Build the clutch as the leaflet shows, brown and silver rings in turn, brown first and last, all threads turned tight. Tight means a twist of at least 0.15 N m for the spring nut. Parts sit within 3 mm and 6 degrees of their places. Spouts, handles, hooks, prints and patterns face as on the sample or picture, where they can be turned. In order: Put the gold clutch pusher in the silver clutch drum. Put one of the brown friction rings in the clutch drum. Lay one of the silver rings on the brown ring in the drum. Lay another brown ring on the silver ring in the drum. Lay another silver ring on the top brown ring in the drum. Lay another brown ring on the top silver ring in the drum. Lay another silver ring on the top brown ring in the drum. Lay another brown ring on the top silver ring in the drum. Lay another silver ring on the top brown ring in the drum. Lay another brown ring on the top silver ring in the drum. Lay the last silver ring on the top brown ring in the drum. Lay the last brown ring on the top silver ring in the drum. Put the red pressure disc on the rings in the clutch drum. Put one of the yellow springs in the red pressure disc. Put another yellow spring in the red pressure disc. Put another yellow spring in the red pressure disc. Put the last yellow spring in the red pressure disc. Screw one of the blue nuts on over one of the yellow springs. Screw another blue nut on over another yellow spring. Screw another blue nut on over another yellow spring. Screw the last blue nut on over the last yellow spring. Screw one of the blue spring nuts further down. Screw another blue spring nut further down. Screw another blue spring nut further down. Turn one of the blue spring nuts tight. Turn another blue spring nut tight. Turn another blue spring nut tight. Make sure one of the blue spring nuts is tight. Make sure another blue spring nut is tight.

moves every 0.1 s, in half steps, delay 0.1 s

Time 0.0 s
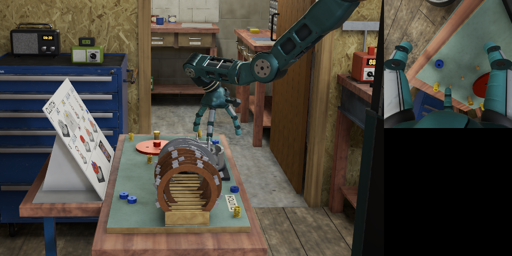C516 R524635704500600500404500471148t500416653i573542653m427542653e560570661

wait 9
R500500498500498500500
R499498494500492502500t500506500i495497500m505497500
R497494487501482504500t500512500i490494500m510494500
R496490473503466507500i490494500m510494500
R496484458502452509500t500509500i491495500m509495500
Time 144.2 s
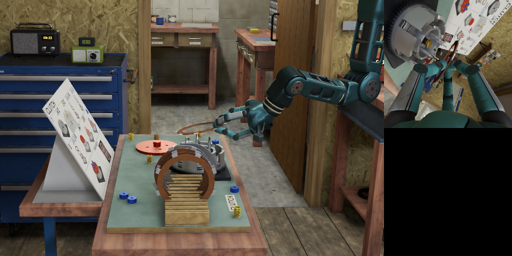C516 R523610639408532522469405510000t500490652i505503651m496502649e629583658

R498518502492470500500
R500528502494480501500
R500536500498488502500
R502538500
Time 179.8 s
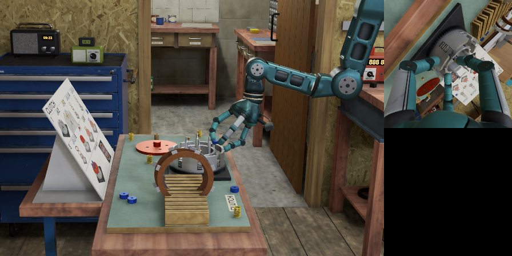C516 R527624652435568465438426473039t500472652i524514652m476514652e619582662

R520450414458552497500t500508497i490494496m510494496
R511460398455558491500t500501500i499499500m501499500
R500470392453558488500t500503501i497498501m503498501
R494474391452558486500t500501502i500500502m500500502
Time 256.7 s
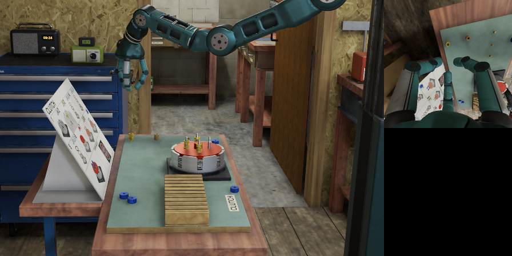C516 R452599716500600500579500438028t500478652i519511652m480511652e527555685

R500546500e500546500
R500546500e500546500
R500544500e500546500
R500546500e500546500
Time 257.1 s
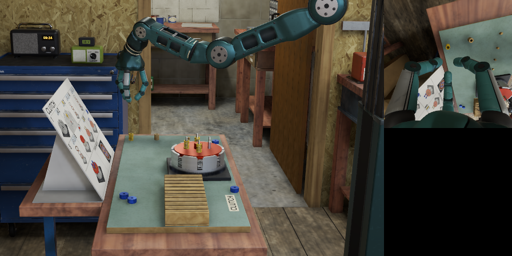C516 R452608716500600500579500438028t500478652i519511652m480511652e527564685

R500546500e500546500
R500546498e500546500
R500544500e500546500
R500546500e500548500
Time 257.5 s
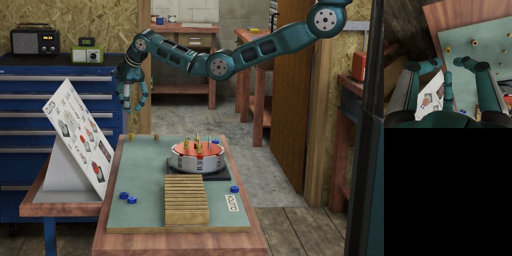C516 R452618716500600500579500438028t500478652i519511652m480511652e527574685

R500548500e500548500
R500544500e500546500
R500536500e500544500
R500522500e500532500
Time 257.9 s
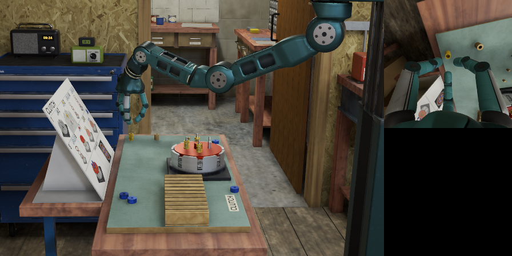C516 R452627716500600500579500438028t500478652i519511652m480511652e527584685

R500512500
hold
hold
hold
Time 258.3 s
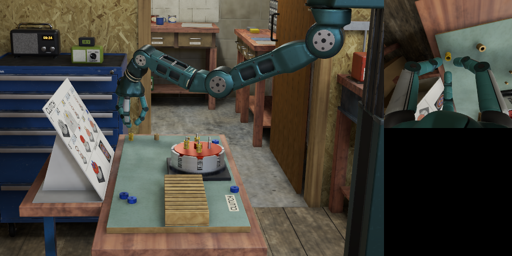C516 R452629717500600500579500438028t500478652i519511652m480511652e527587685

R500508498
R500514500
R500526500500502500500
R502534500
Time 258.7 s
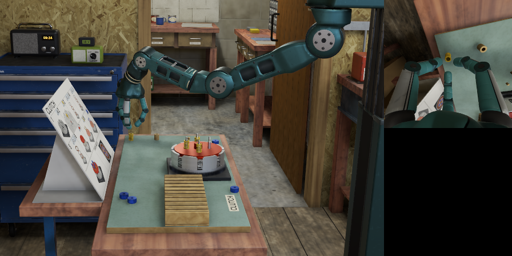C516 R452631716500600500579500438028t500478652i519511652m480511652e527588685

R502536500
R500534500t500503500i498499500m502499500
R500526500t500505500i497498500m504498500
R500518500t500505500
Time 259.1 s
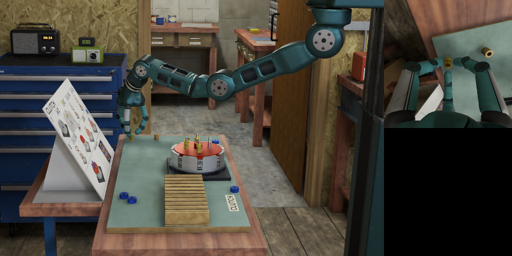C516 R452638717500600500578500438026t500479652i518511652m481511652e528590685

Rt500505500i496498500m504498500
Rt500505500i496498500m504498500
Rt500505500m504498500
Rt500505500i496498500m504498500
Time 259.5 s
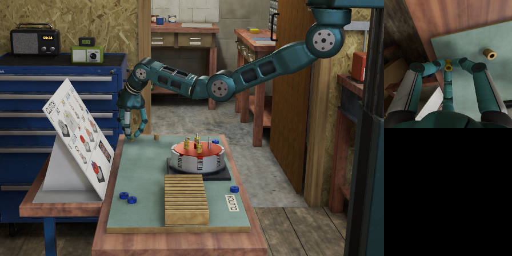C516 R452640717500600500578500438015t500485653i514508652m485508652e528590685

Rt500501500i499500500m501500500
Rt500504497i494497497m506497497
Rt500508495i489494494m511494494
Rt500511494i486492492m514492492
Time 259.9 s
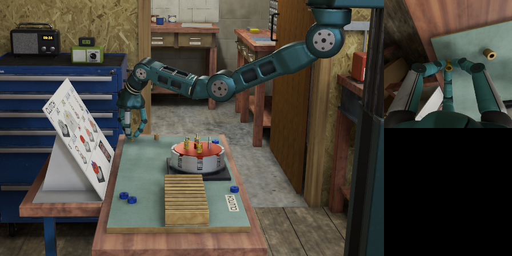C516 R452640717500600500578500438013t500487652i513508652m487508652e529590685

hold
R500494500
R500484500i488493493m512493493e500484502
R500472500e500470502
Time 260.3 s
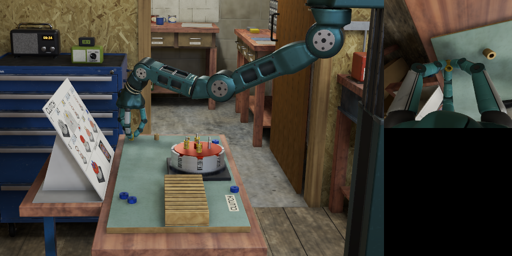C516 R452639717500600500578500438011t500488652i513507652m487507652e528590685

R500464500e500460500
R500456500e500458500
R500446500e500456502
R500448500e500456502
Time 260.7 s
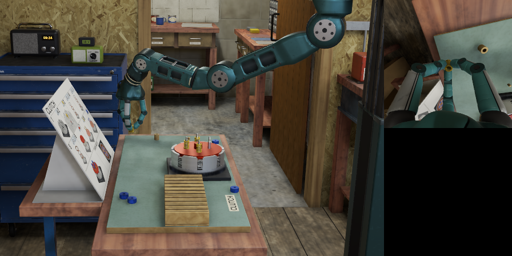C516 R452631717500600500578500438011t500488652i513507652m487507652e528583685

R500456498e500456500
R500456500e500456500
R500458500e500458500
R500460500e500460502
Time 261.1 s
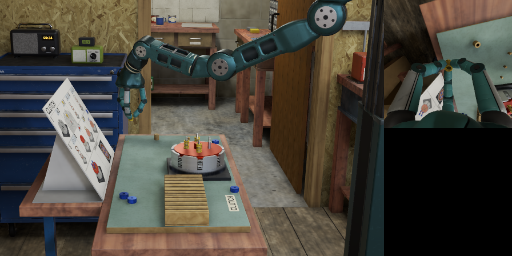C516 R452621717500600500578500438011t500488652i513507652m487507652e528574685

R500462500e502460500
R500458500e500458500
R500460500e502458500
R500458500e500458500
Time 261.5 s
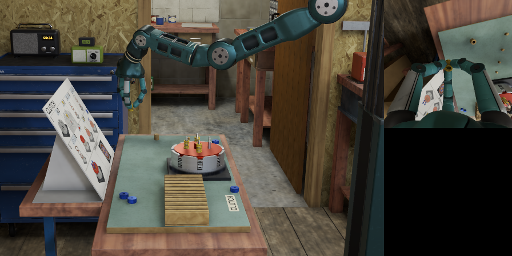C516 R452612717500600500578500438011t500488652i513507652m487507652e528565685

R500460500e500460500
R500460500e500462500
R500460500e500462500
R500462500e502462500
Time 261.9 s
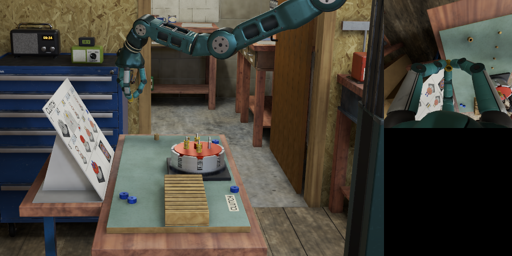C516 R452604717500600500578500438011t500488652i513507652m487507652e528557685

R500462500e502460500
R500462498e502458500
R500456498e500456500
R500456500e500456500
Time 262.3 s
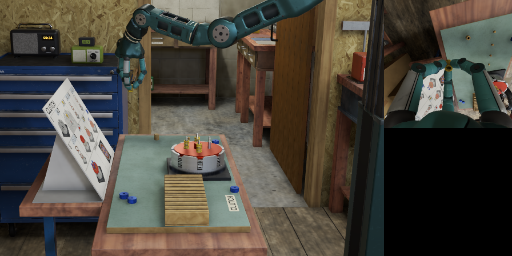C516 R452596716500600500578500438011t500488652i513507652m487507652e528549685

R500458500e502458502
R502468500e502460500
R500478500e502470500
R500490500e502484500
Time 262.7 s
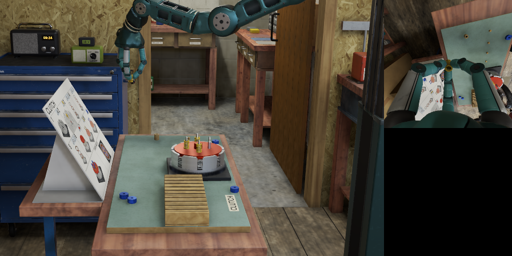C516 R452588716500600500578500438011t500488652i513507652m487507652e528540685

hold
hold
hold
hold
R508500489
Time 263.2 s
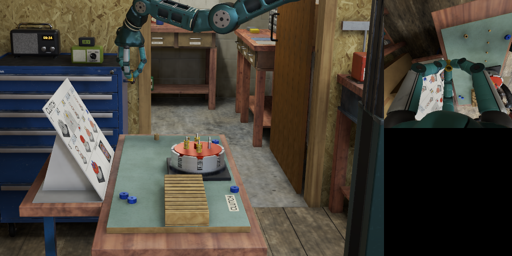C516 R452588716500600500578500438011t500488652i513507652m487507652e528538685

R519502477498502500500
R536508456498504498500
R550512439501506496500
R565516422501508496500
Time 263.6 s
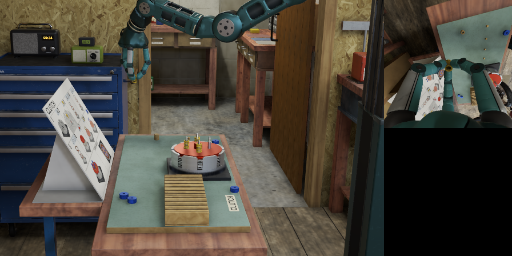C516 R457589710500600500577499436011t500488652i513507652m487507652e531544682

R575514414501508496500
R580516411500508498500
R580516411500508498500
R580516411498510498500
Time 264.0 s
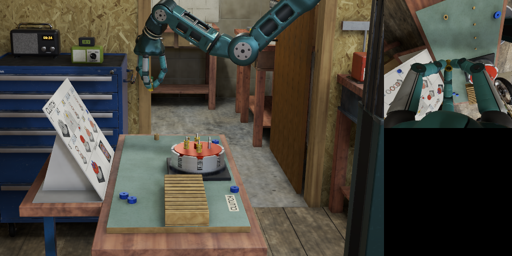C516 R473592693501600501573500432011t500488652i513507652m487507652e542559672

R580516411498508498500
R580518411500508498500
R582518411500508500500
R582518411498508500500
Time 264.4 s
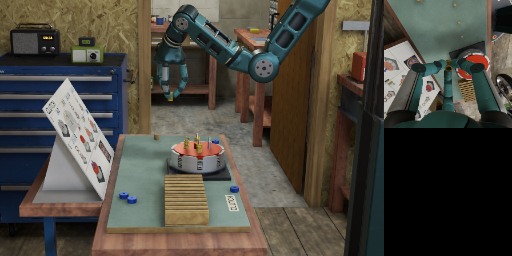C516 R489595675501600501569500428011t500488652i513507652m487507652e556570663

R582522413498506500500
R579530414498506500500
R576538418500506500500
R568546428500506500500
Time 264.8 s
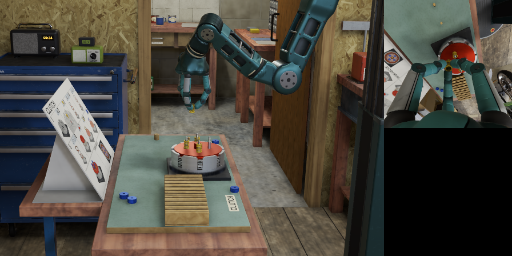C516 R506600657500600500566500425011t500488652i513507652m487507652e570577656

R557550441498504500500
R539544459498502500500
R521534478
R508518491
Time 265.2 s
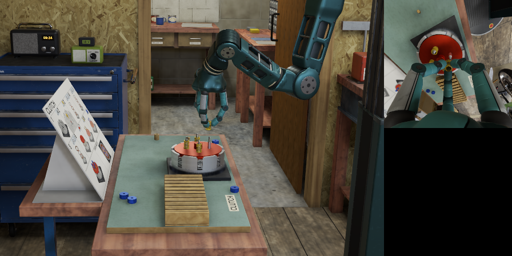C516 R516610646499600500564500423011t500488652i513507652m487507652e582580655

hold
hold
R500500500t500509496i488492493
hold
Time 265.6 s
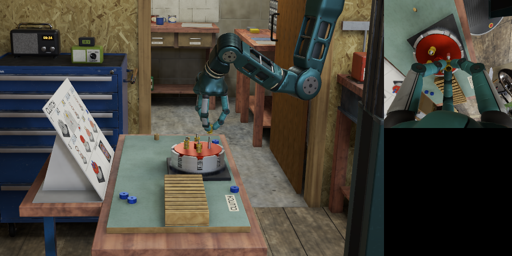C516 R517611645500600500564500423011t500488652i513507652m487507652e584581655

R500504500
R500508500
R500516502
R502524502
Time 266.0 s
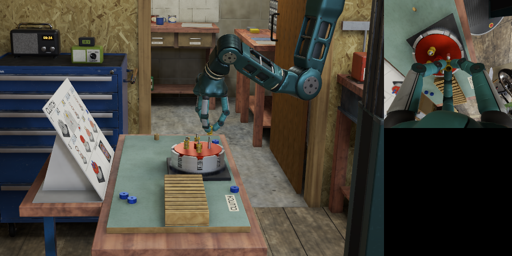C516 R517612645500600500564500423011t500487652i513507652m487507652e584581655

R502530500
R502534500
R500532500
R500526500
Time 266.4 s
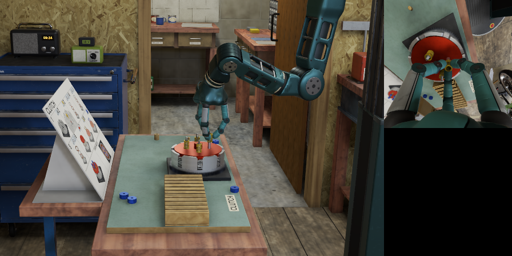C516 R517619645500600500564500423011t500487652i513507652m487507652e586581656

R500518500
R500510500t500507497i491494495m509494495
Rt500502499i497498498m503498498
Rt500499500i501500500m499500500
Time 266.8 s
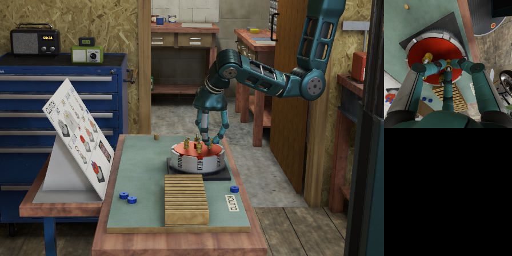C516 R517622645500600500564500423011t500487652i513507652m487507652e587581656

Rt500499500i501501500m499501500
Rt500498500i501501500m499501500
Rt500498500i502501500m498501500
Rt500496500i503502500m497502500
Rt500496500
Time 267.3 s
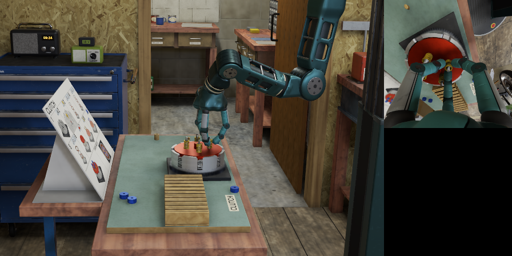C516 R517622645500600500564500423016t500485653i515508652m485509652e587581656

Rt500496500
hold
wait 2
R500498500
R500492500
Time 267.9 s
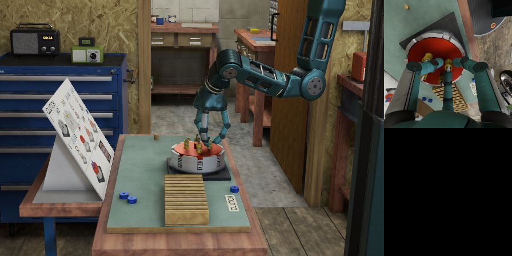C516 R517622645500600500564500423024t500480653i517510652m483510652e587581656

R500480500
R501468496500498500500
R505456485500488500500
R512452472500474500500t500497500i503501500m498501500
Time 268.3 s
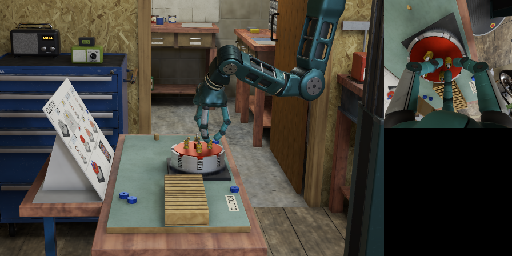C516 R517618645500600500564500423024t500480653i517510652m483510652e587581656

R518462453500458500500t500495500i505503500m496503500
R525478438500444498500
R530500427500436498500
R531516423498432500500
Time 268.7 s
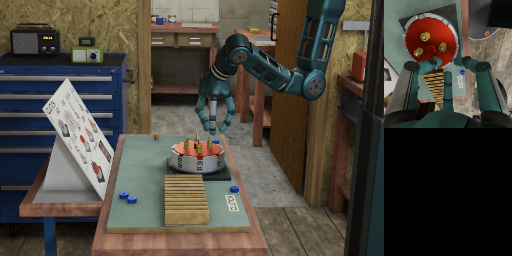C516 R521611636500600500583500444031t500476653i521512652m480512652e588581655

R531528421498430500500
R531534421498430500500
R531544423498432500500
R530552425498434502500
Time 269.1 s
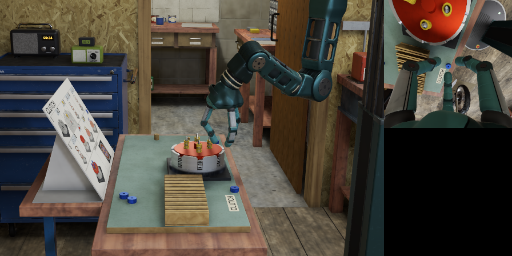C516 R527615620501600501599500490034t500475653i522513652m478512652e593582656

R528560436498444502500
R521562449498456500500
R513550468498472500500
R506534483498484500500
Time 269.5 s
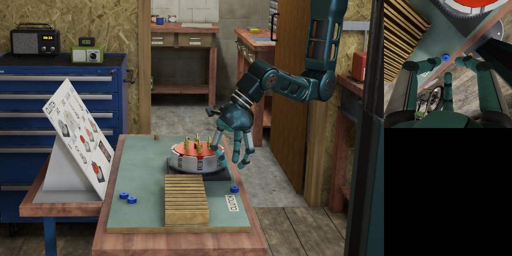C516 R533627606500600501595500530034t500475653i522513652m478513652e595582657

R503518495
hold
hold
R500500500
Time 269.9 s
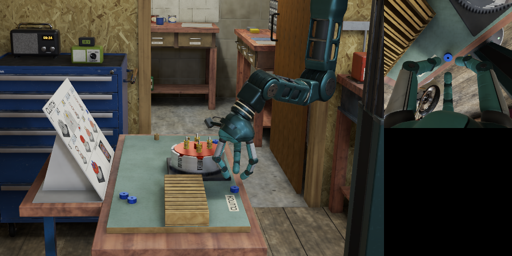C516 R534632604500600500593500537034t500475653i522513652m478513652e596582657

hold
R500506500
R498512500
R500524500
R500532500
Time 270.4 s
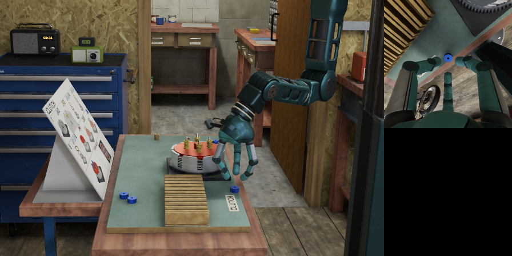C516 R533633604500600500593500537034t500475653i522513652m478513652e596582657

R500536500
R500534500500500502500t500503500i498499500m502499500
R500524500t500505500i496498500m504498500
R500516500t500505500
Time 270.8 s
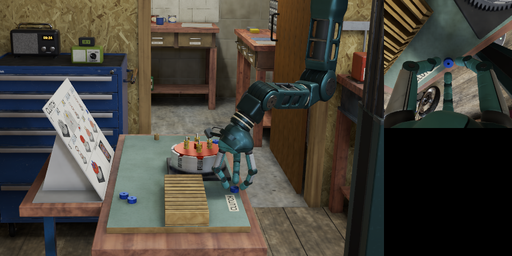C516 R533640604500600500593500537033t500475653i522513652m479512652e596582658

Rt500505500i496498500m504498500
Rt500505500i496498500m504498500
Rt500505500i496498500m504498500
Rt500505500i496498500m504498500
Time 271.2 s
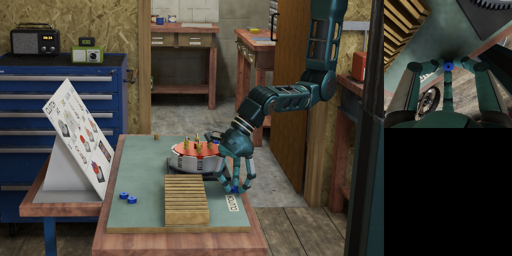C516 R533642604500600500593500537023t500482653i518510652m483510652e596582658

Rt500502499i497498499m503498499
Rt500506497i492495496m508496496
Rt500510494i487493492m513493492
Rt500511494i486492492m514492492
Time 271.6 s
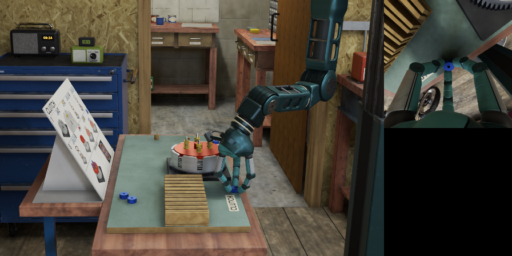C516 R533642604500600500593501537019t500483653i517510653m484509653e596582658

hold
R500494500
R500484502
R498466508500502500500
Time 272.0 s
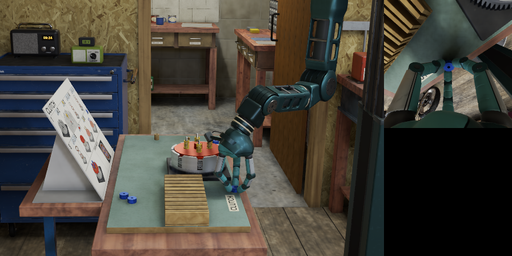C516 R533641604500600500593501537017t500484652i516509652m485509652e596582658

R494448519500506500500
R484432538500512500500
R476424558500518500500
R469426579500526500500
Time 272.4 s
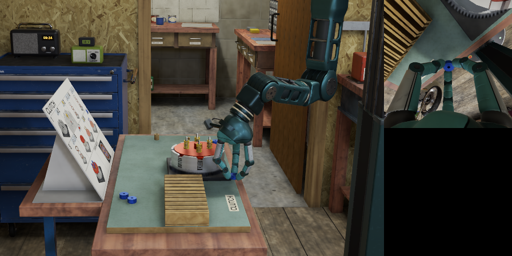C516 R532632608499600499595501533017t500484652i516509652m485509652e597582659

R462432594500530500500
R458440602502530500500
R458450602502528500500
R462468594502520500500
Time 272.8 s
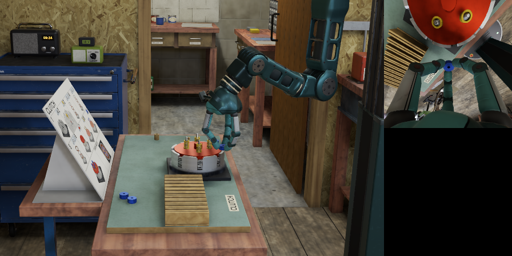C516 R525617626499600499599501514017t500484652i516509652m485509652e597582660

R466484583502512500500
R475498560502504498500
R484506536
R493506515
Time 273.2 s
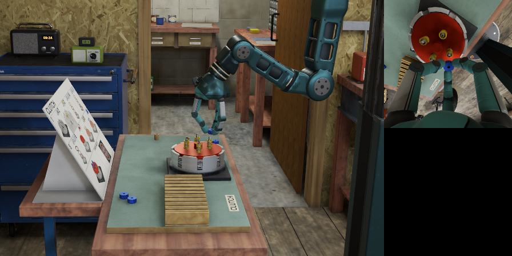C516 R518613643499600499600501504017t500484652i516509652m485509652e594582660

hold
R500500500
hold
hold
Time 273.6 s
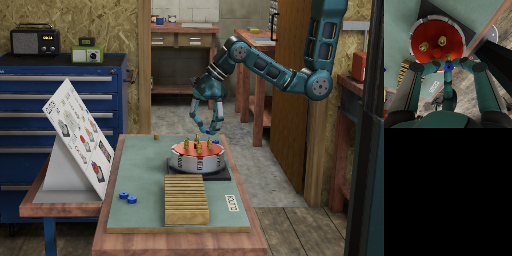C516 R517614645499600500600501504017t500484652i516509652m485509652e594582660

R500504500
R498508500
R498510500
R500510500
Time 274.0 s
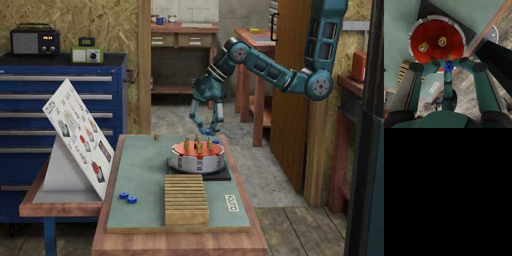C516 R517615645499600500600501504017t500484652i516509652m485509652e594582660

R502512500
R500510500
R500510500
R500510500
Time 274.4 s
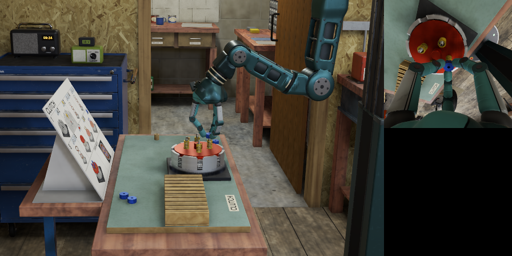C516 R517617645499600500600501504017t500485652i516509652m485509652e595582660

hold
hold
hold
R500500502500528500500
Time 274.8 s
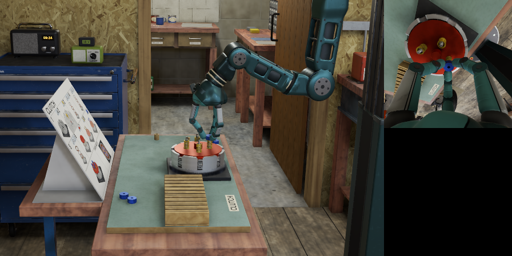C516 R517618645500600500600500504017t500484652i516509652m485509652e595582660

R500500502500558500500
R500500502500572500500
R500498502500568500500t500507497i490495495m510495495
R500498502500544500500t500502499i497498498m504498498
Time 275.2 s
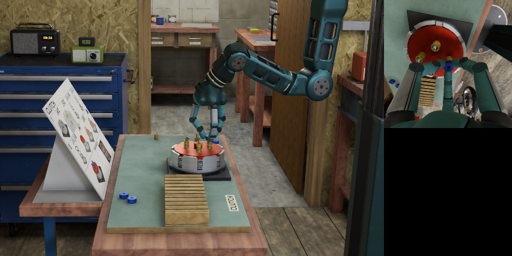C516 R517618645499600500594500466017t500484652i516509652m485509652e593582659

Rt500499500i501500500m499500500
R502500500500500498500t500499500
R502504498500494498500t500498500i501501500m499501500
R502504498500478500500t500498500i502501500m498501500
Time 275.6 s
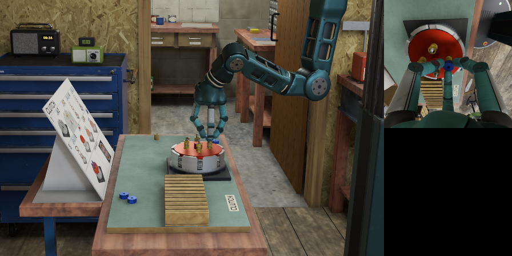C516 R517618645500600500589500455021t500482652i517510652m483510652e591582658

R502504498500462500500t500497500i503502500m497502500
R502500500500452500500m498501500
R502498500500454500500i501500500
R512500501500470500500t500498500m499500500
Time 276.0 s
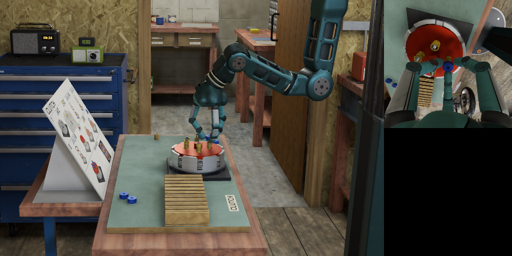C516 R517619645500600500598500480027t500480652i520511652m481511652e594582660

R524502501t500498500
R525500509
R517502516t500502499
R498502520t500505498
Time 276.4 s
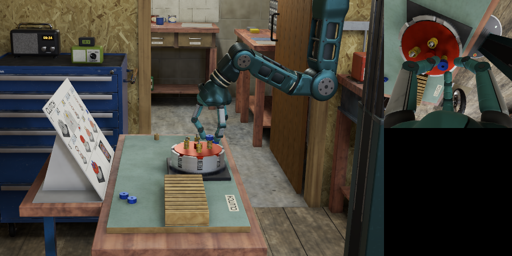C516 R520618646500600500599500489032t500472654i519511652m480511652e598582661

R478502518t500507498
R470500506t500506498
R472500496t500501500
R471500494500500502500
